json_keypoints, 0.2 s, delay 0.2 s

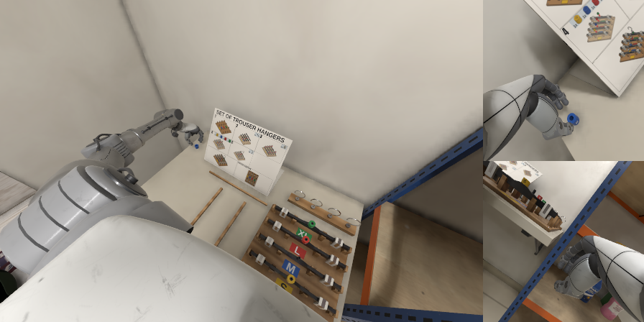R 98 -329 812, 49 5 -87, 87 7 50, 26, tips 15 30 134, 25 71 135, 6 72 136, -11 72 131. L 563 661 899, 0 0 -100, -94 35 0, 37, tips 14 -24 134, 26 -78 135, 7 -77 136, -11 -44 71. Base. Head 33 51. Camera 116 43 1593, 53 34 -78, 55 -84 0
{"right": {"points": [38.8, -334.0, 916.3, 78.3, -330.1, 800.8, 117.8, -326.9, 823.4], "thumb": [15.1, 29.6, 134.1], "index": [25.1, 71.2, 135.3], "middle": [6.5, 71.6, 135.5], "ring": [-11.1, 72.1, 131.2]}, "left": {"points": [562.1, 660.8, 1018.7, 535.8, 670.8, 898.6, 589.3, 650.6, 898.8], "thumb": [14.2, -24.0, 134.1], "index": [25.7, -77.5, 135.2], "middle": [7.2, -77.2, 135.5], "ring": [-10.9, -43.7, 71.3]}, "base": [0.0, 0.0, 0.000], "head": [0.577, 0.888]}

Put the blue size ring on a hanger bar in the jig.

{"right": {"points": [38.8, -334.3, 916.3, 78.2, -330.2, 800.7, 117.7, -327.0, 823.3], "thumb": [15.3, 30.1, 134.2]}, "left": {"points": [560.1, 660.8, 1008.1, 533.9, 670.8, 888.0, 587.0, 650.7, 888.2], "thumb": [14.5, -23.9, 134.2], "ring": [-10.9, -43.4, 70.5]}, "base": [0.1, 0.1, 0.000]}
